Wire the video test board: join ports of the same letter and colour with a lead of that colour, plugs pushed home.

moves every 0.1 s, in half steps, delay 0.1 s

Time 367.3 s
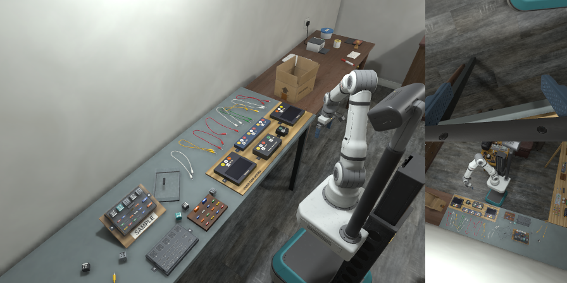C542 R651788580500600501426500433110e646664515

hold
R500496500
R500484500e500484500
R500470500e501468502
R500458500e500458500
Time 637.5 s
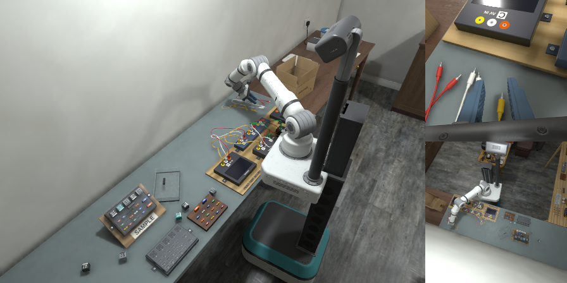C542 R565795670571569487473509404027e554702612

R493538509490528508500
R496528506492520507500
R497518503495512504500
hold
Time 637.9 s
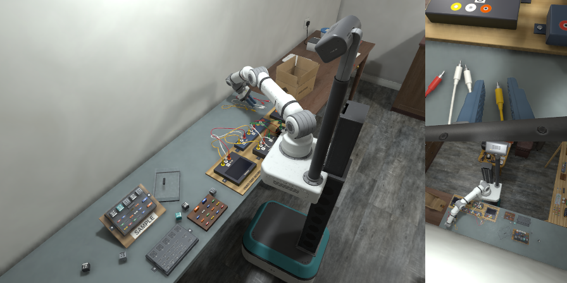C542 R563803672564571469456501410027e557716616

hold
R500500500500500500500
hold
hold
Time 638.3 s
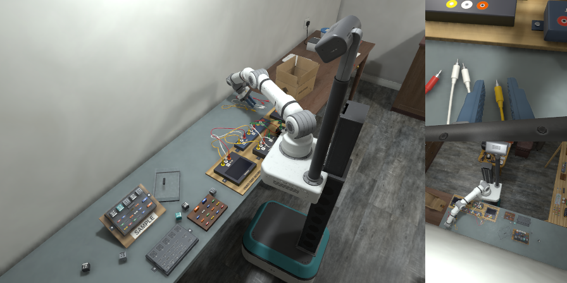C542 R563803672563571468455500411027e557717616

R501506502503496507493
R501516502507492514500
R502526499510490520500
R502532499509488524500
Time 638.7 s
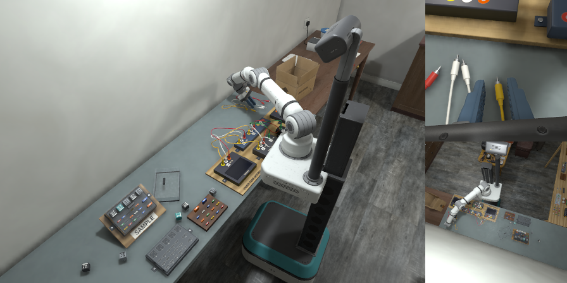C542 R563806672559576473458500409020e558711615

R502532499506492517500
R499528498503496509500
R497524499
R500516500
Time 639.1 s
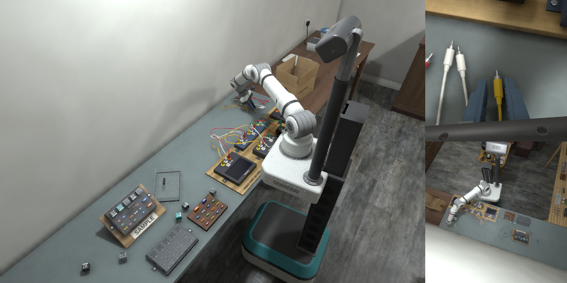C542 R563813672552583479463500407020e559708616

hold
hold
R500500500
hold
R500500500500500500480
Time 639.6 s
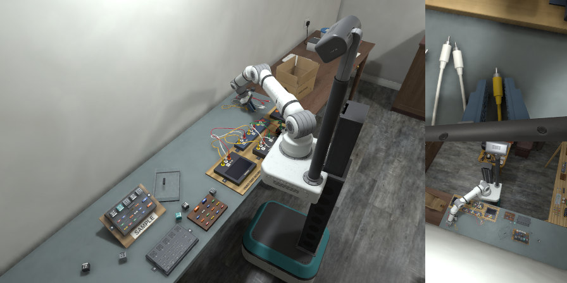C542 R563814672552583479463500407020e559709616

hold
hold
hold
hold
hold
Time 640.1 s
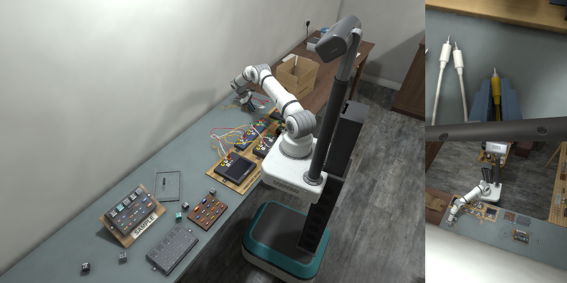C542 R563814672552583479463500407009e559709616

hold
hold
R500490500
R502478499
R504458499503500503500
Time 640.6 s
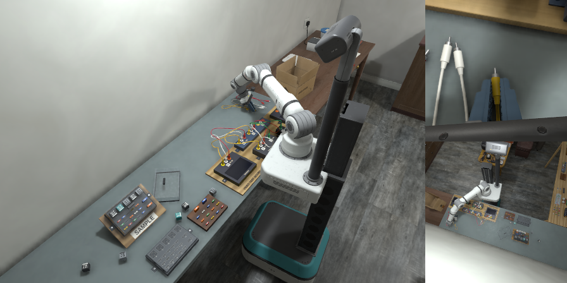C542 R563812672552583479463500407009e560707616

R508440499506500511500
R515424501507500519500
R523418500510502526500
R525414497512502532500
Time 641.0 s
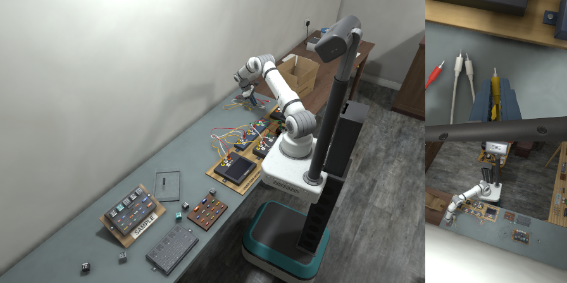C542 R566797672541590484463500407009e566688612

R526412497513500534500
R527412498513500534500
R527414498513502534500
R528416500513502534500
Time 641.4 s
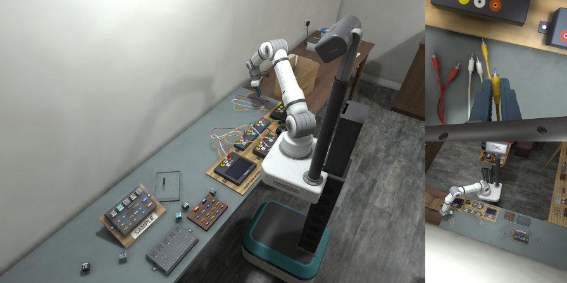C542 R572778672517598494463500407009e578665603

R530420500514500533500
R540434498514500533500
R552454498512502532500
R568476498512502532500
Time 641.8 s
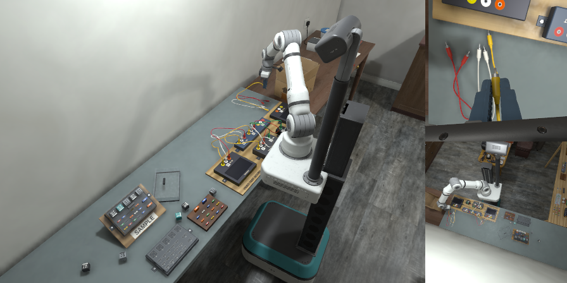C542 R581764671492600504462501408009e591652594

R578494497512500532500
R575512495512500532500
R567530496514500533500
R551552498514500533500
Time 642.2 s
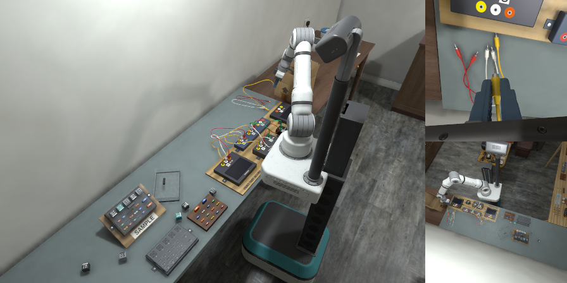C542 R595765670472595512461500408009e602650592

R538566499514500531500
R527572498512502527500
R523570498512502527500
R521564499512500526500
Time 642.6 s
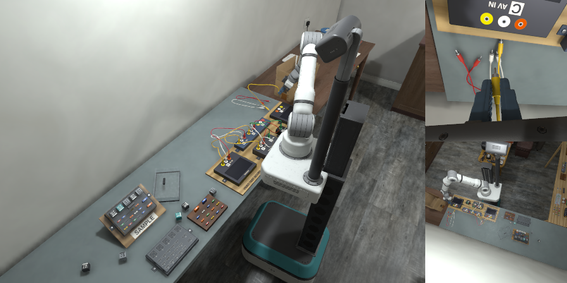C542 R603781670449583522460500408009e617661599

R520558501508500522500
R517552500508500521500
R515546499509500518500
R511532500507500512500
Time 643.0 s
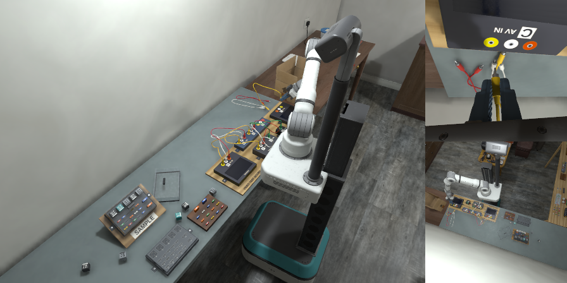C542 R607793670437573527461500408009e626674605

R506520500503500507500
hold
R499502498
hold
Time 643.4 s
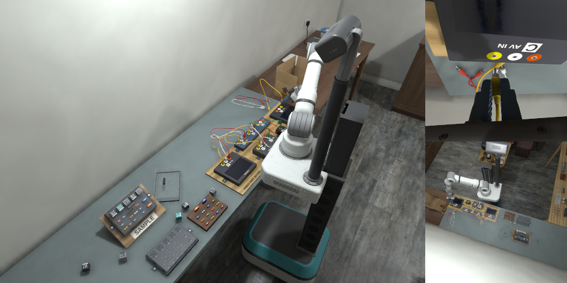C542 R608796670434570528461500408009e628677606

R500500500
hold
hold
hold
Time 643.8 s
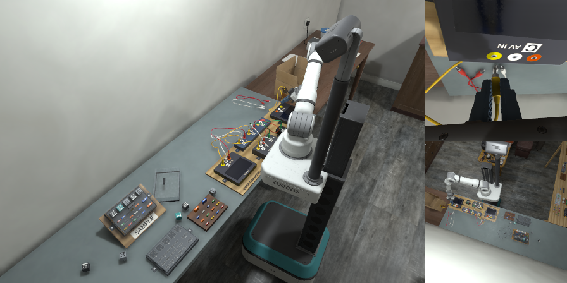C542 R608796670435570528461500408009e628677606

hold
hold
hold
hold
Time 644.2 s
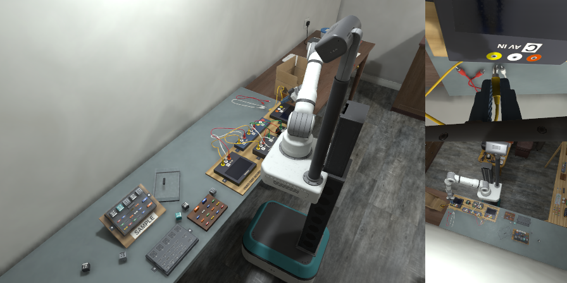C542 R608796670435570528461500408009e628677606

hold
hold
hold
hold
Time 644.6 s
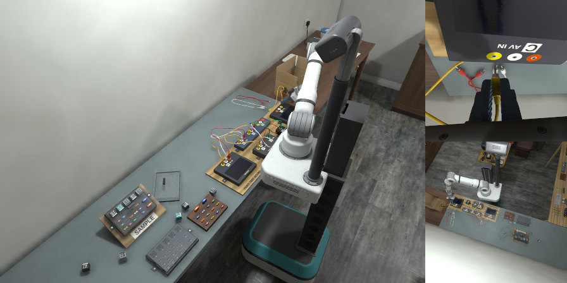C542 R608796670435570528461500408009e628677606

hold
hold
hold
hold
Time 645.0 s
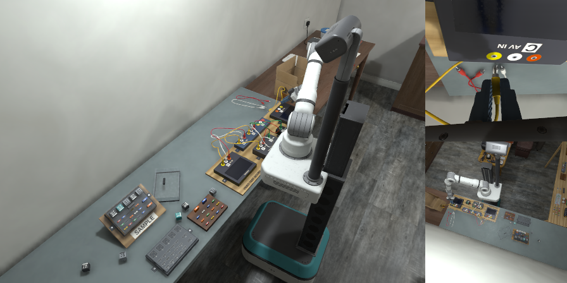C542 R608796670435570528461500408009e628677606

hold
hold
R502504499
R502510499
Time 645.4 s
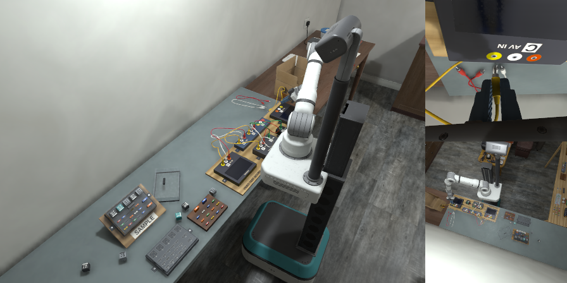C542 R608796670435570528461500408009e628677607

R502512499
R502508499
R502508499
R500510500
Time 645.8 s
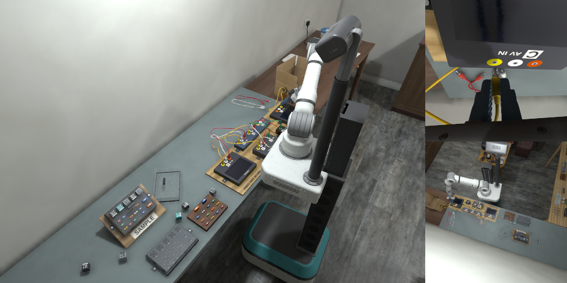C542 R609798670435570528461500408009e629679607

R500510500
R500510500
R500512500
R500512500
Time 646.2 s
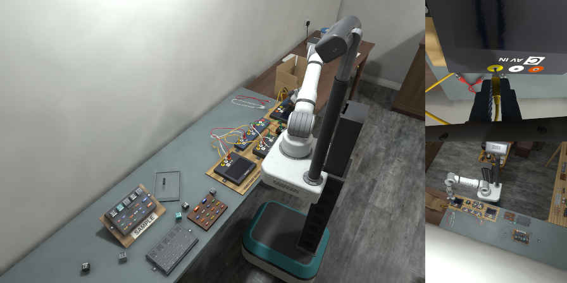C542 R609800670434570528461500408009e629681608

R500514500
R500516500
R498520501
R498524501
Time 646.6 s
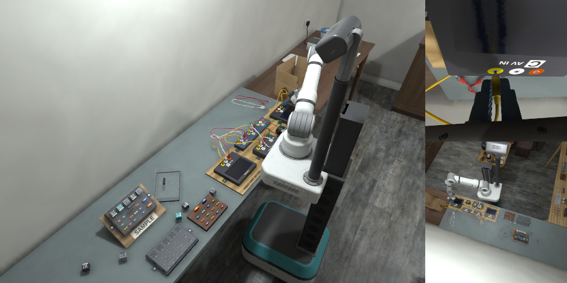C542 R609801670434569529461500408009e630682608

R501500502500500500500
R500500500499500498500
hold
hold
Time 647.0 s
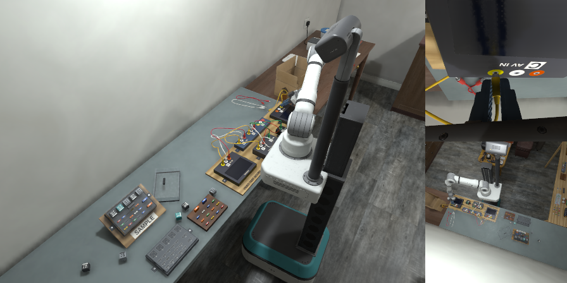C542 R609802670434569528461500408009e630682608

hold
hold
R500504500497502499500
R498510501497502497500
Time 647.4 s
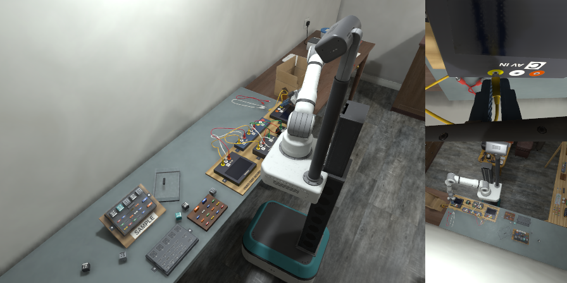C542 R609802670434570528460500408009e629682608

R497516499
R497522499
R497528499
R497532499
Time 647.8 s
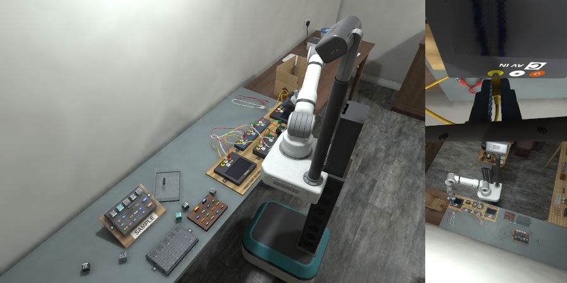C542 R609802670434569529460500408009e630682609

hold
hold
hold
hold
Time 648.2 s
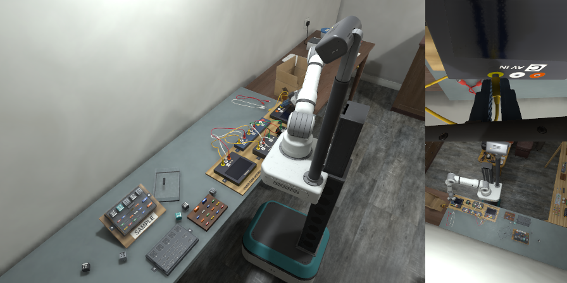C542 R609802670434569529460501408009e630683609

hold
R498514501
R500504500496500495510
R502500499496500495509
hold
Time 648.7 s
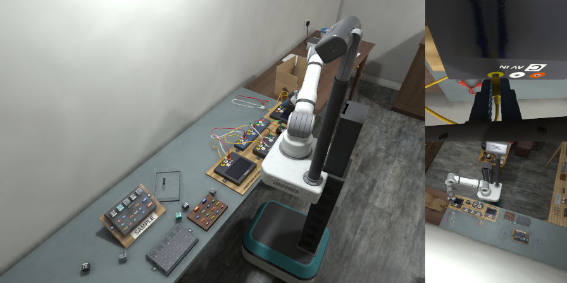C542 R609802670434570528460500408011e629682609

hold
hold
R506494498
R514484493
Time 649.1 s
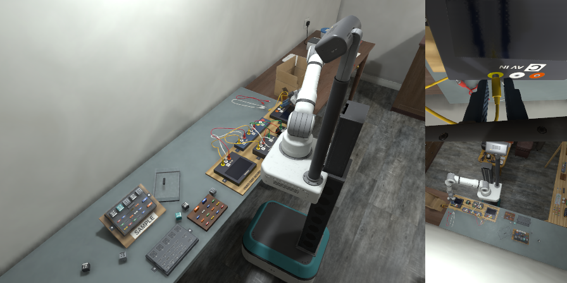C542 R609802670435571528460500408018e629681608

R526470488
R534460487498504501500
R530454495495510498500
R522454502490518495500
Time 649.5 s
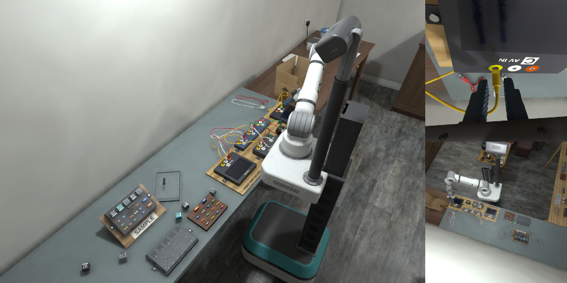C542 R615795667436571529458499409018e631675604

R511456511485524495500
R504460518483530494504
R499464522481532494500
R498468524481532494500
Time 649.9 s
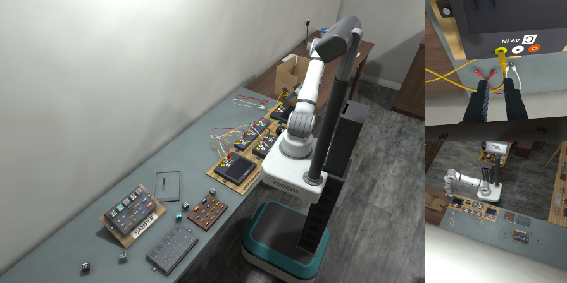C542 R617786670445577532441491420018e627666600

R495478527482530492500
R490486531482530492500
R484494536483532494500
R483496540483532494500
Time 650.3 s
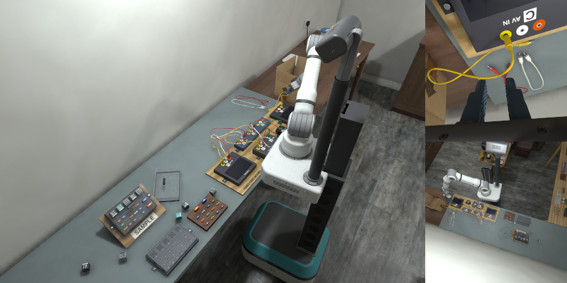C542 R616781676457584532424485437022e620663600

R483500540480532492500
R483500540480532492500
R482500539481532494500
R482500539483534494500
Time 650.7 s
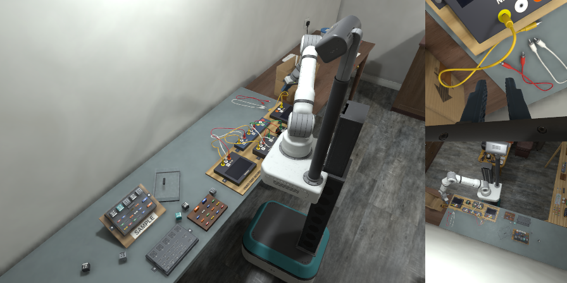C542 R612781685468590529410482460022e614665603

R485502540482534492500
R486506537480532492500
R490514531481532494500
R497522527483532494500
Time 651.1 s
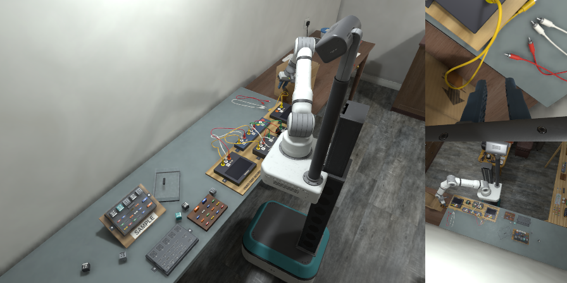C542 R609782693480595522403483485022e609671608

R502530523483532494500
R504536518483532494500
R506540511483534494500
R502540506483534494500
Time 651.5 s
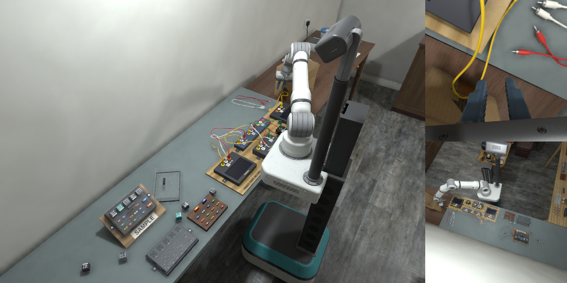C542 R609789698488599513401487511022e606682614

R501542502480532492500
R500544500480532492500
R499542498483530494500
R499536498485526495500
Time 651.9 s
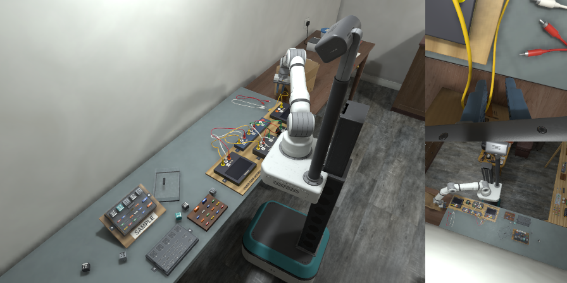C542 R609798698495600500407495536022e605694619

R498526501490520495500
R498518501492512496500
R499508498497506499500
hold
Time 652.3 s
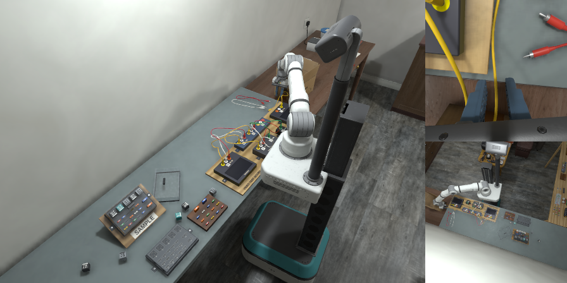C542 R609803698497600493412501548022e604700621

hold
hold
R498506501
R500514500500498500496
